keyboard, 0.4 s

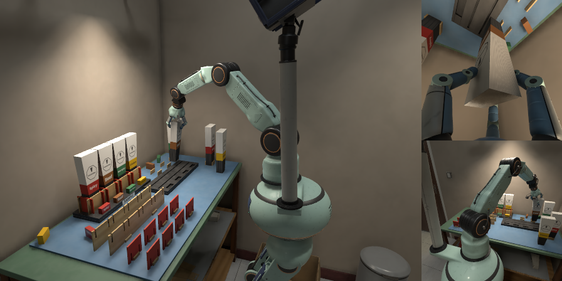R -207 404 1637, -16 86 48, -94 -29 20, 43, tips 0 -36 147, 20 15 144, -21 16 144. Base. Camera 693, 0 29 96, 100 -1 0

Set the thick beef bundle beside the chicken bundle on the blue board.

> d83 f4 s30 k1 e2 l3 x15 index 1 -1 -1 middle -1 -1 0
